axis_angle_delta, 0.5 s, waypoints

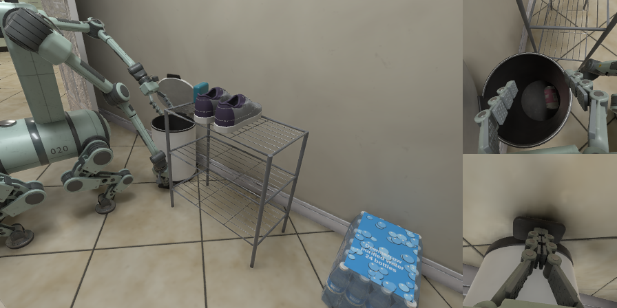R 494 -161 34, 25 28 -93, -64 77 6, 0. L 564 -82 435, 33 -57 -75, -87 -50 0, 86. Camera 4 -1240 916, 58 64 -50, 77 -64 6

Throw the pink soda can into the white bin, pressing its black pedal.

right position: 0.0 0.0 -0.3; rotation: -0.46 -0.87 -0.15 0.1
left position: 1.6 -7.8 7.8; rotation: -0.79 -0.51 -0.35 1.5; gripper: 11.6
